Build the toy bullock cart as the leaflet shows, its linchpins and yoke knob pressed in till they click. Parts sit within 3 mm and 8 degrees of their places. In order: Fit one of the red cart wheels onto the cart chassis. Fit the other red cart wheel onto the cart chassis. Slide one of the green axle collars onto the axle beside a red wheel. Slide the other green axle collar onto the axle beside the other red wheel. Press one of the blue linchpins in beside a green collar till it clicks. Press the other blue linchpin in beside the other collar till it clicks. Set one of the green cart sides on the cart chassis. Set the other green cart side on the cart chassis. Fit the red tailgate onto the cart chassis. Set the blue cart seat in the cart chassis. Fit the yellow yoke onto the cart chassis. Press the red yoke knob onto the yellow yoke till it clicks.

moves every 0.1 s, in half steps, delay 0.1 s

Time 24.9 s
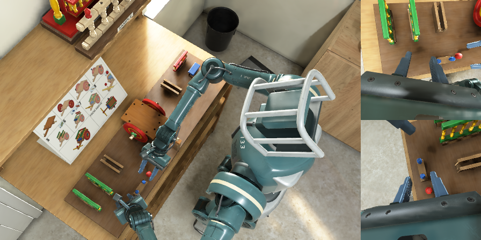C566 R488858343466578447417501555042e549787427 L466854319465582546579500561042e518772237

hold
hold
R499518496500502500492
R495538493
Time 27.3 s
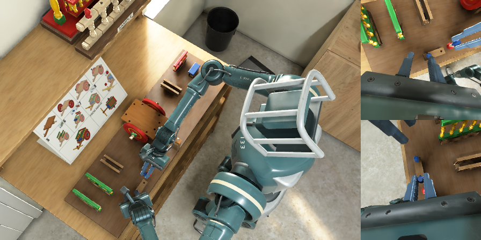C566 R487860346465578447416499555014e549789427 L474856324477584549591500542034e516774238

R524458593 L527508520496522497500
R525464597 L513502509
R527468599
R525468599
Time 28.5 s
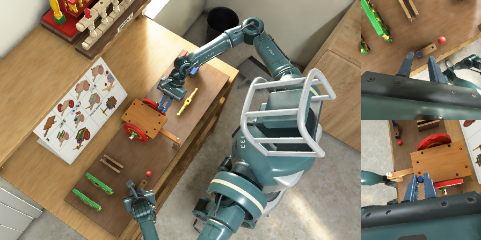C566 R503840412466578447416500554014e587779470 L479858327485586549595500530034e514776239

R492524578
R472548547
R462558517
R465548499
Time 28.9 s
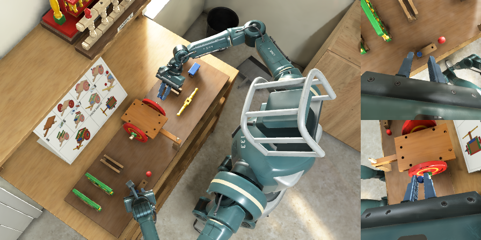C566 R500847426466578447416500554014e591784471 L479858327485586549595500530034e514776239

R477530493
R491514496
hold
R500500500
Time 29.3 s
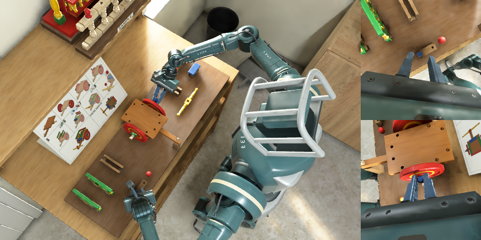C566 R496852426466578447416500554014e586789467 L479858327485586549595500530034e514776239

hold
hold
hold
L499518506
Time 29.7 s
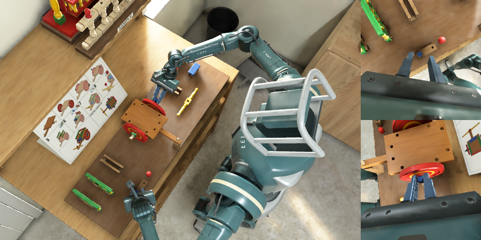C566 R496852426466578447416500554014e586789467 L479858327485586549595500530034e514776239

L498538510
L497550514
L497554514
L498546512
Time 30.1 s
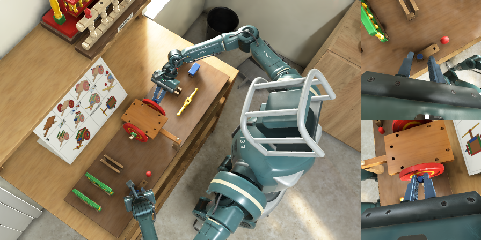C566 R496852426466578447416500554014e586789467 L478866330485586549595500530034e511781242

L498534510
L499518506
hold
hold
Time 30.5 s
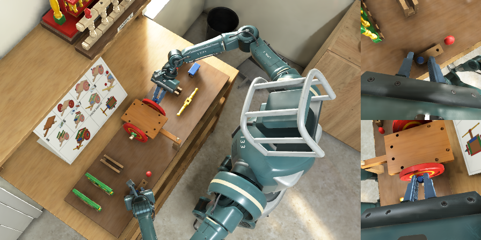C566 R496852426466578447416500554014e586789467 L478872332485586549595500530034e509786245

hold
hold
hold
L498498500
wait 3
L500500500500500500466
hold
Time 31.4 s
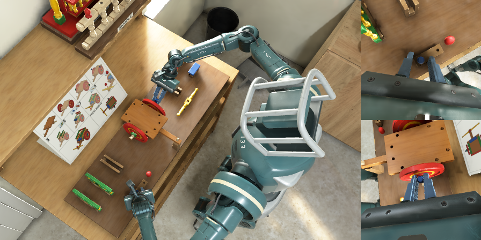C566 R496852426466578447416500554014e586789467 L478872332485586549595500530034e509786244

hold
hold
hold
hold
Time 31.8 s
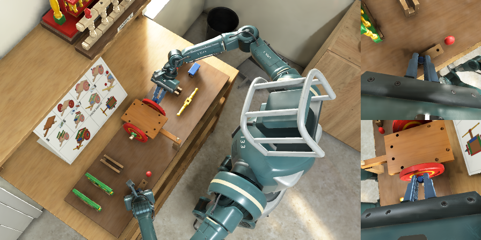C566 R496852426466578447416500554014e586789467 L478872332485586549595500530014e509786244

L500488500500502500500
L500464500
L495446513500510500500
L487440534500522500500
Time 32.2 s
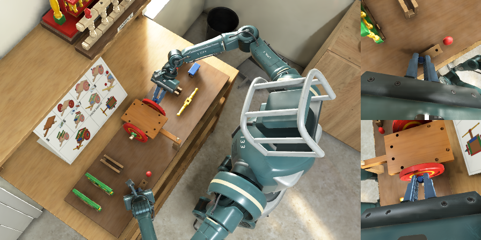C566 R496852426466578447416500554014e586789467 L478868331485586549596500529014e510784244

L485446556500530500500
L481458572500534500500
L484472580500534500500
L487482585500532500500e450538565
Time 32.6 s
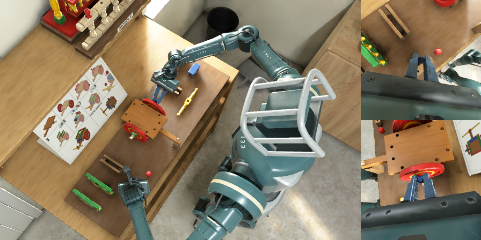C566 R496852426466578447416500554014e586789467 L475857343496586551600500508014e505787248

L491488586500532502500
L492490588500532502500
L493492586500532500500
L493494586500532500500
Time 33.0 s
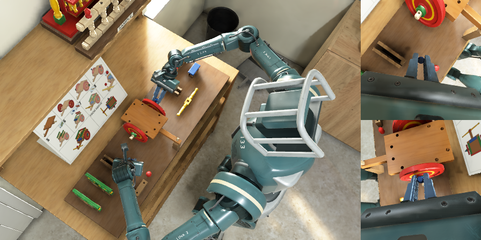C566 R496852426466578447416500554014e586789468 L473854362509586550599500483014e494796264

L495496587500532500500
L495496585500532500500
L496496571500528500500
L496498552502520502500
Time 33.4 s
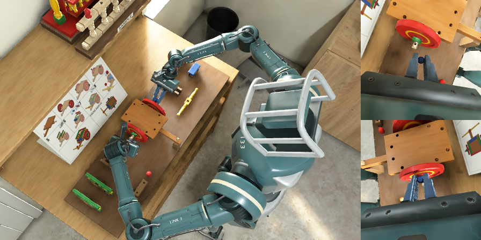C566 R496852426466578447416500554014e586789468 L472852381522586547591499459014e487801286

L498498532502512502500
L500500512
L500500502
hold
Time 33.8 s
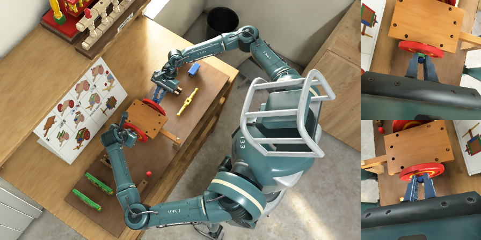C566 R496852426466578447416500554014e586789468 L471852389526586544586500449014e486802295

hold
R500502500 L502500500
R500504500 L504502503500500498500
R498506500 L503506505
R498510500 L502508502
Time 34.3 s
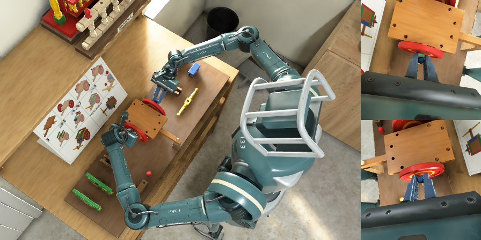C566 R496853426466578447416500554014e586789467 L471852389527585545586500449014e486802295

R500510500 L500510500
R500510500 L500512500
R500512500 L500512500
R500514500 L500512500
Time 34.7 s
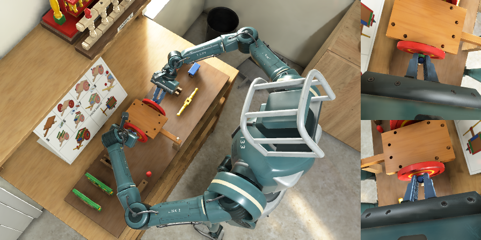C566 R495855426465578447416500554014e585791467 L472854389527585545586500449014e486803296

R500516500 L500512500
R498502502500500500500 L498502502
R498494500 L498496500
R500492500500500500500 L500494500
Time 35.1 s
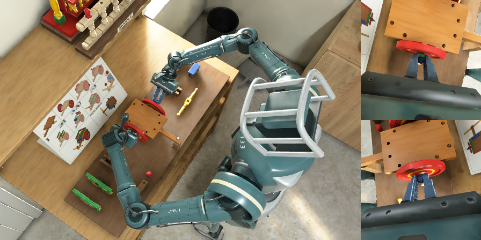C566 R495856426466577447416500554014e585792467 L471856389527585545586499449014e486803296

hold
hold
hold
hold
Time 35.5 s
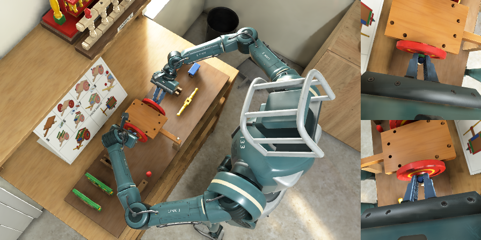C566 R495855426466577447416500554014e585791467 L472855389527585545586499449014e486803296

R502518498 L502514500
R503536496502500498500 L502530500498500500500
R503538496 L502532498
R502536498 L502534498
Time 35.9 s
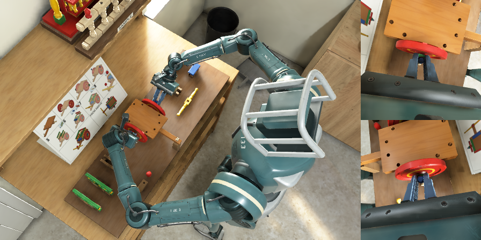C566 R495858426465578448416499555014e585792466 L472857390526585545586500449014e487804296

R504530499 L502530498498502500500
hold
R504520499 L502524498
R504514499 L502518498
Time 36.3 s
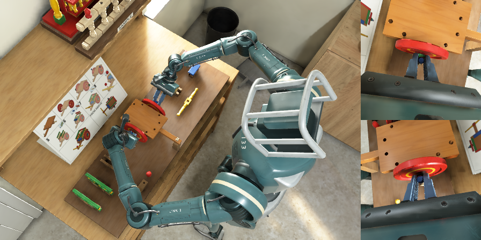C566 R495860425464577448416499555014e585794466 L472858390527585546586501449014e487805297

R504508499 L502514498
R504504499 L502510498
L502508498
hold
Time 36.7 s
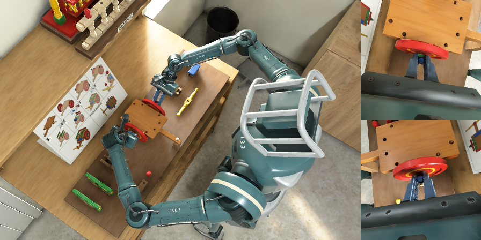C566 R495860425465578448416499555014e585794466 L472858390527585545586500449014e487805296

hold
L500500500500500500500
hold
hold
